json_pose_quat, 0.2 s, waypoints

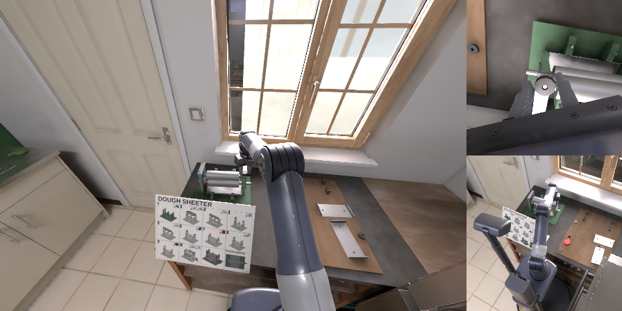R 643 162 204, 0 0 -100, -47 88 0, 37. Base. Camera 28 163 798, 78 8 -61, 10 -99 0
{"arm": {"position": [0.643, 0.162, 0.204], "rotation": [0.000, -0.243, 0.970, 0.002], "gripper": 0.037}, "base": [0.000, 0.000, 0.000]}

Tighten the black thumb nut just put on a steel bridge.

{"arm": {"position": [0.643, 0.163, 0.204], "rotation": [-0.001, -0.432, 0.902, 0.002]}}
